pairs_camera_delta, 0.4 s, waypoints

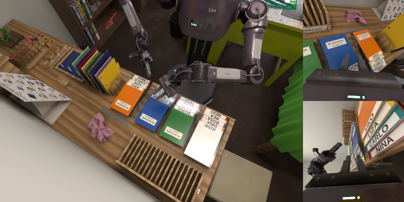R -16 -169 1057, 24 93 -27, -12 31 94, 19. L 27 -31 925, -64 48 60, -48 -86 18, 24. Base. Camera 950, -8 -43 -90

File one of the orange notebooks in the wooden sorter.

R: position x=-37 y=-43 z=+58 rotation rx=-5.5 ry=+7.4 rz=-3.4 | L: position x=-96 y=-7 z=+37 rotation rx=+3.4 ry=+0.0 rz=+2.6 | base forward=+0 left=+0 turn_left=+0.0
